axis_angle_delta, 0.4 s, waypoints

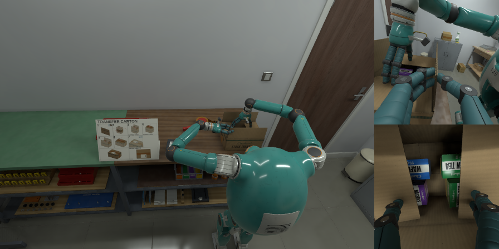R 526 -47 139, 9 1 -100, 4 100 1, 126, tips 0 -75 145, 12 74 147, -12 74 146. L 407 77 207, -6 -98 -21, -99 3 12, 0, tips 0 6 145, 12 -9 146, -12 -9 146. Base. Camera -572 515 1135, 75 -9 -66, -9 -100 4

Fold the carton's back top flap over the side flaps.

right position: 0.0 0.0 -0.1; rotation: 0.11 0.99 -0.12 0.1; thumb: 0.0 0.0 0.0; index: 0.0 0.0 0.0; middle: 0.0 0.0 0.0
left position: 2.3 0.0 -0.6; rotation: 0.02 1.00 0.04 16.8; thumb: 0.0 -2.0 -1.2; index: 0.0 1.5 -0.7; middle: 0.0 1.4 -0.7
base: 0.0 0.0 0.0
